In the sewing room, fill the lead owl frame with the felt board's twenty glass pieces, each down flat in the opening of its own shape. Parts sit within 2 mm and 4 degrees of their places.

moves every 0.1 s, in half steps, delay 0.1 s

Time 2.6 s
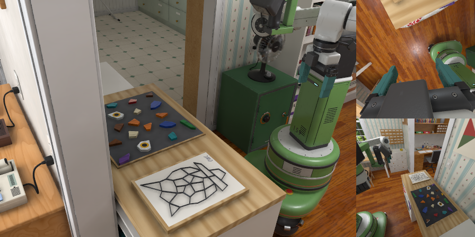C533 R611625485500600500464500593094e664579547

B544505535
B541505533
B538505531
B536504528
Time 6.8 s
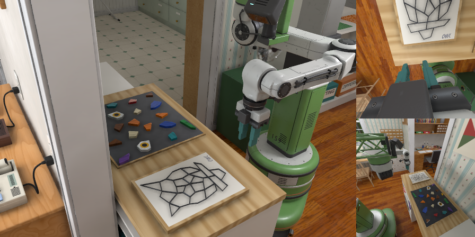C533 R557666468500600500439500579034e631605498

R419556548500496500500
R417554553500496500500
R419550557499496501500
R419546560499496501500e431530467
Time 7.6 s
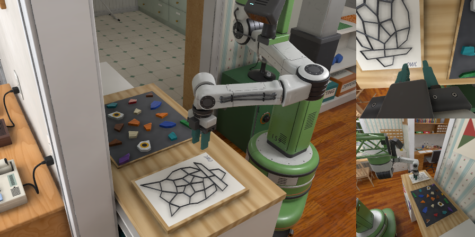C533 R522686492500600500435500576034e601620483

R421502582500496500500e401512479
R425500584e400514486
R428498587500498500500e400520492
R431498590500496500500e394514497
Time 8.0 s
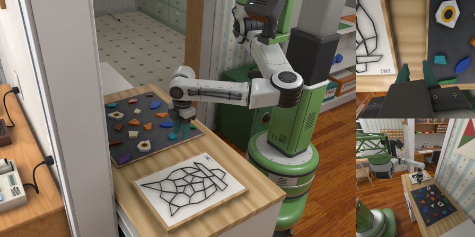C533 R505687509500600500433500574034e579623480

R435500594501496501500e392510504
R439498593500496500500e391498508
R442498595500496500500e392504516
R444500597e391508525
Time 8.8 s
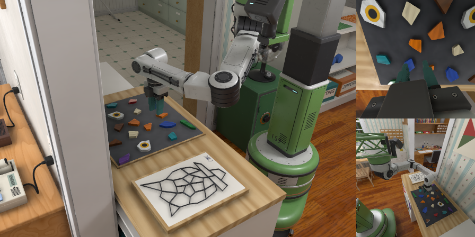C533 R481687551500600500429500570034e533627491

R467500607
R472502609501496501500
R476504610
R482506610499496501500e423510575
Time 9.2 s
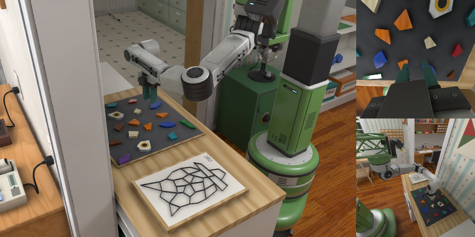C533 R474687573500600500427500568034e514631505

R489512612499496501500e427510582
R494516609e438514580
R500520598501498501500e451518576
R503518581501498501500e464516563
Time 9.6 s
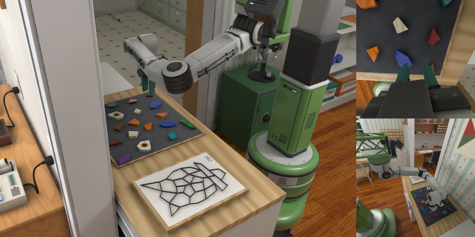C533 R472690597500600499425500567034e500633522

R502514557e477512545
R502508534501498499500
R503502514
R501500504
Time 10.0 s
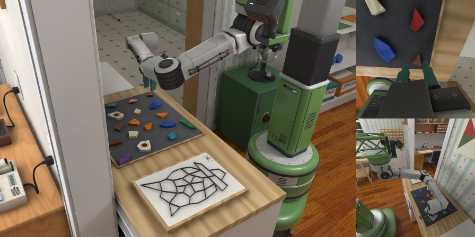C533 R472693607500600500424500565034e497635529

hold
hold
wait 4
R503514500
R504528499499500501500
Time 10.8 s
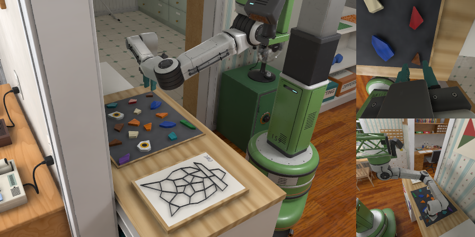C533 R472694607500600500424500565034e497636529

R503534500
R501534501
R500528500
R500520500
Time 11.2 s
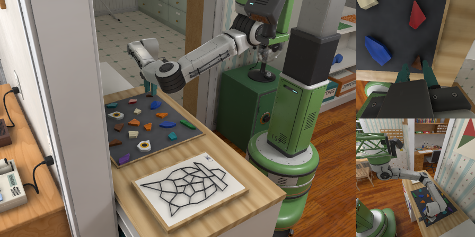C533 R472701607500600500424500565034e498640529

R500510500
hold
hold
R500500500500500500485
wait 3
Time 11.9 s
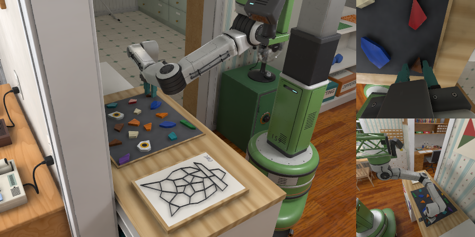C533 R472702607500600500424500565034e499640529

hold
hold
hold
hold
R500484500500500500493e494486497
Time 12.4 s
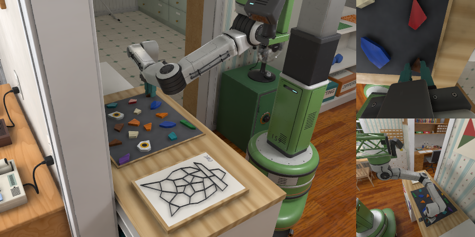C533 R472702607500600500424500565024e499640529

R501470499500500500504
R504458487
R506454469500496500500
R509460441500490500500
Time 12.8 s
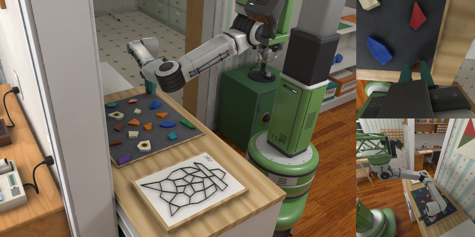C533 R473696605500600500424500565024e499636526

R515474415500488500500e546486424
R520488391500486500500e566488410
R523496377500484500500e583492405
R523500372500482497500e593494406
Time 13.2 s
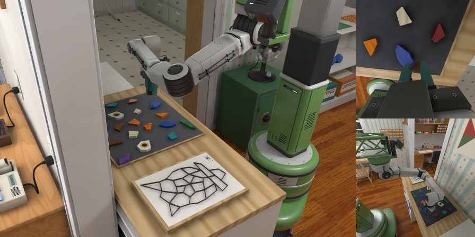C533 R476691586499600500418499558024e512634508

R522498370499482499500e599490415
R523498369499482499500e603488425
R524500370500482500500e608486434
R523500372500482500500e607486443
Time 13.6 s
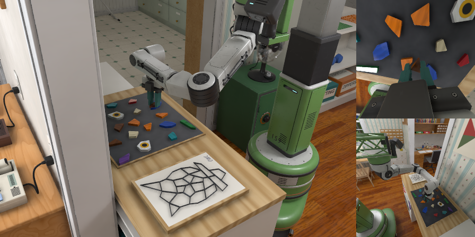C533 R481691558500600500411500546024e535632491

R523498372499482499500e601484455
R523500372499482499500e598484463
R522500370500482500500e595484472
R522498370500482500500e591488479
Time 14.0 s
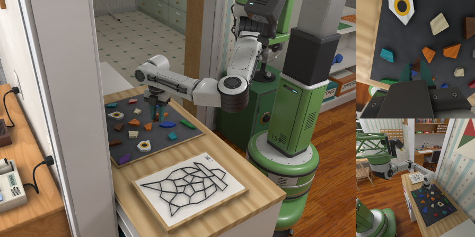C533 R486691531500600500406500534024e556629483

R523498372500482500500e581488486
R523500372499482501500e571486490
R523500372497482500500e560484492
R524498370499482499500e550490496
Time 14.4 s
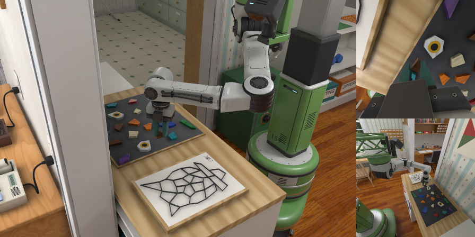C533 R491691503500600500402500521024e572626480

R523498372500482500500e540490498
R523500372499482501500e530492499
R522500370499482501500e518490499
R523498372500482500500e507492499
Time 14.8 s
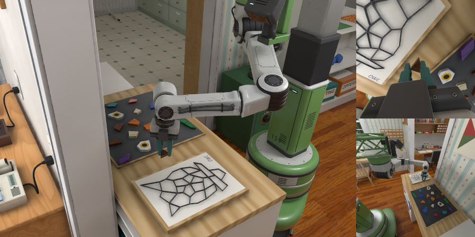C533 R496691476500600500400500508024e578624480

R523498372499482499500e496494499
R523500372497482500500e486492497
R521502373497482500500e476492498
R519506384499484501500e465494498
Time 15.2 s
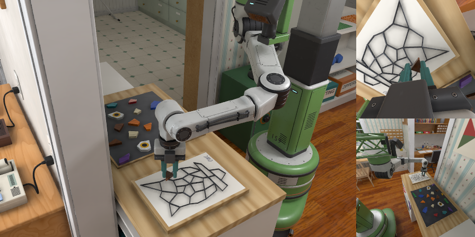C533 R501691448500600501400500495024e576623480

R515512401499486501500
R512518429497490500500
R506520458497494500500
R500514480
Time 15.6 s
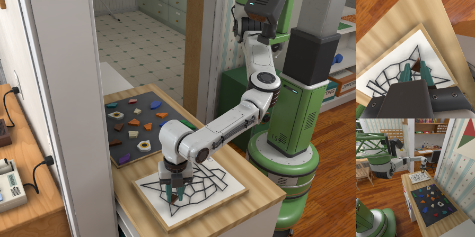C533 R505694429500600500401500486024e568623480

hold
hold
hold
R500508503
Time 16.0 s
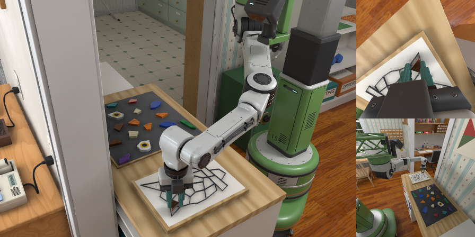C533 R504695428500600500401499485024e568624480

R501516504501498499500
R500518503
R499514501500500500510
R500508500500500500506
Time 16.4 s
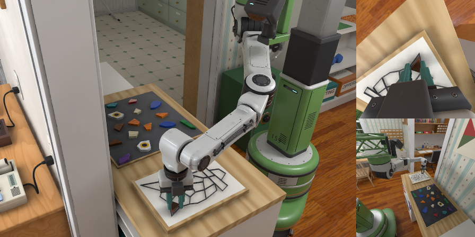C533 R505698428500600500401500484024e567626481

hold
hold
hold
hold
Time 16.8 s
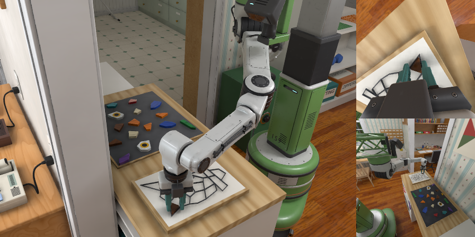C533 R505699428500600500401500484030e566626481

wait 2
R500488500
R500476503500500500516
R493468510
R483468522500502500500
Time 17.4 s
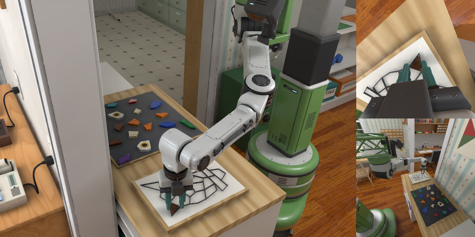C533 R504696429500600500401500484030e567624480

R467474543e503486497
R452482563500502500500e499486499
R437490581500504500500
R429496591
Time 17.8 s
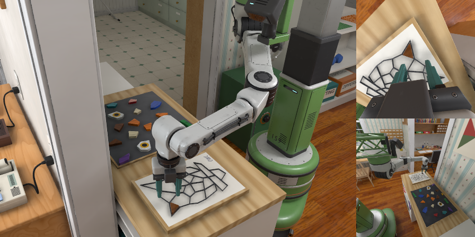C533 R496691439500600500401500486046e567622480

R427500597500504500500
R427500597e459506507
R425498595500504500500e452500508
R427498594501504501500e448500509
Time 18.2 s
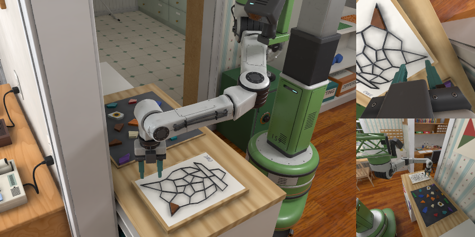C533 R482691457500600499401500488046e561623481

R428500595501504501500e439502512
R428504592500504500500
R432508585500504500500
R444516574
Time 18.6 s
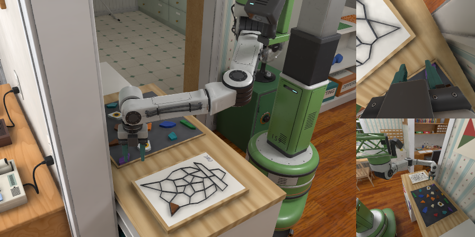C533 R467691477500600500400500491046e549623483

R460524553
R476528532500502500500
R488518514
hold
